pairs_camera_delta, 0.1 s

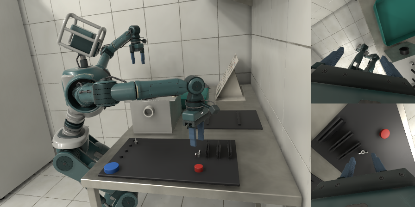R 154 135 880, 10 96 26, -60 27 -75, 48. L -118 -281 1619, 10 96 27, 59 16 -79, 110. Base. Camera 464, -10 -96 -27

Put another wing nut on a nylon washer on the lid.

R: position x=+1 y=+9 z=+2 rotation rx=+0.8 ry=+2.4 rz=+0.6
